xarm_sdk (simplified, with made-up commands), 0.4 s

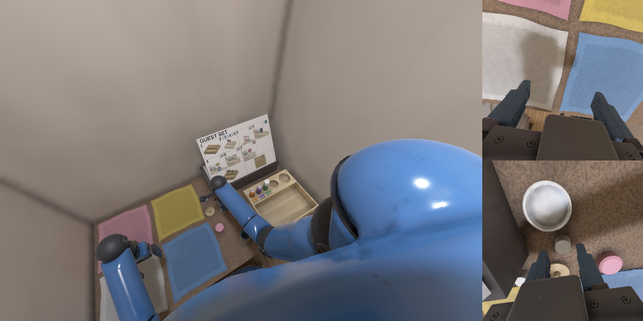R 483 -139 65, 0 0 -100, -100 0 0, 42. L 377 237 163, 0 0 -100, 1 -100 0, 94. Base. Camera 97 -37 927, 55 -31 -78, -49 -87 0
right.set_servo_cartesian([483.0, -139.2, 65.4, 179.9, -0.1, -89.8])
right.set_gripper_position(378)
left.set_servo_cartesian([377.3, 236.8, 162.7, -179.9, 0.0, 0.4])
left.set_gripper_position(850)
base.move(0.0, 0.0, 0.0)

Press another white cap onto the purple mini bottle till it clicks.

right.set_servo_cartesian([484.3, -135.5, 61.5, 180.1, 0.2, -89.7])
left.set_servo_cartesian([377.2, 236.6, 162.8, -179.9, 0.0, 0.4])
base.move(0.0, 0.1, 0.0)
